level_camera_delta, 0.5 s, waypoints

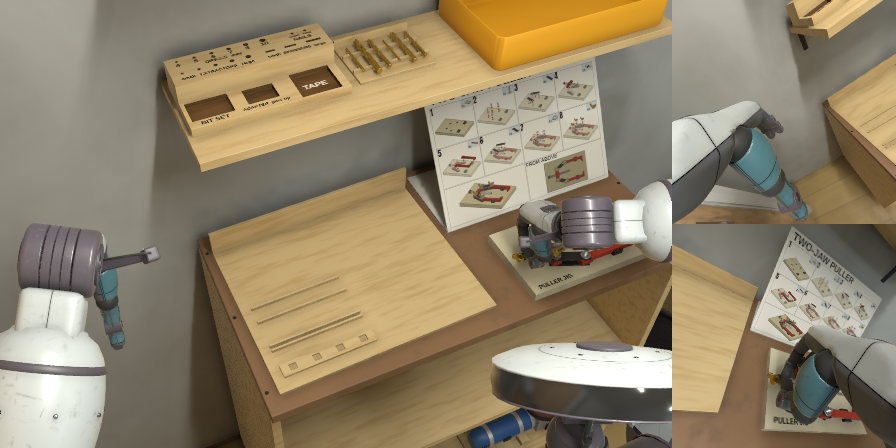R 355 1119 988, -2 100 5, -11 -5 99, 0, tips 24 48 132, 28 67 135, 9 55 79. L -358 878 694, 0 100 0, 40 0 -92, 119, tips 22 14 152, 30 -130 154, 6 -130 154. Base. Camera 1195, -1 72 69, 100 2 0

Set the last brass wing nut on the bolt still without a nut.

R620500529502505501500t500504498i500496498m500501500 L500500500500500500500 B500500500
